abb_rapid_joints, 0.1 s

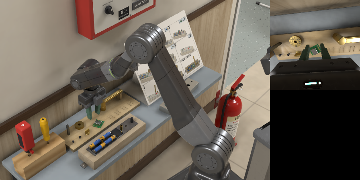R joints -24 45 79 0 56 14, 579 157 53, 0 0 -100, 17 -99 0, 34. Torso joints 381. Base. Camera -528 785 1204, 62 -47 -63, -60 -80 1
MoveAbsJ [-23.7,44.8,79.5,-0.1,55.6,14.1], vmax, fine, tool0;
g_MoveTo 33.6;
Set_torso [381.2];
Set_base [0.0,0.0,0.0];

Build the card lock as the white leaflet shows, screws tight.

MoveAbsJ [-24.0,44.2,80.6,-0.1,55.1,9.9], vmax, fine, tool0;
Set_base [-0.1,-0.2,0.0];
